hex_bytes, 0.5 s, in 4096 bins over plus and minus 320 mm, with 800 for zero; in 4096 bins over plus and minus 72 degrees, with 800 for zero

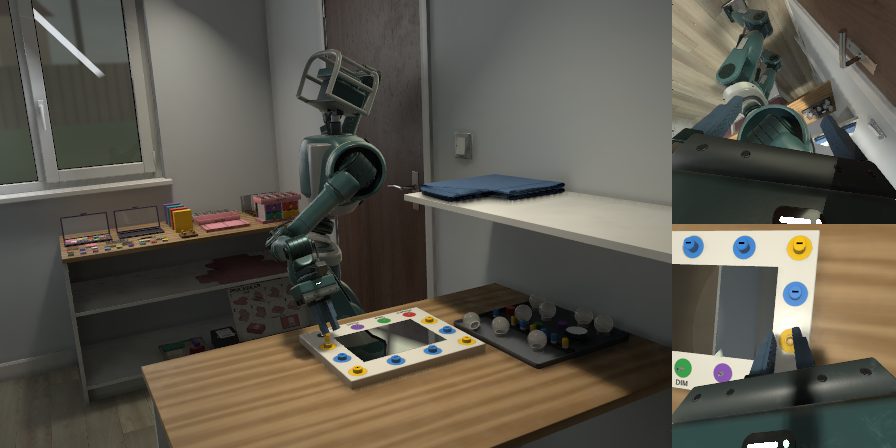R -48 544 1349, 33 87 -38, -74 -1 -67, 23. L 9 200 2353, 22 81 -54, 89 -40 -23, 110. Base. Camera 618, -1 21 98, 100 6 0

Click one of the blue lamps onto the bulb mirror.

9DE58388E92584961BC95800800800800800800000800800800
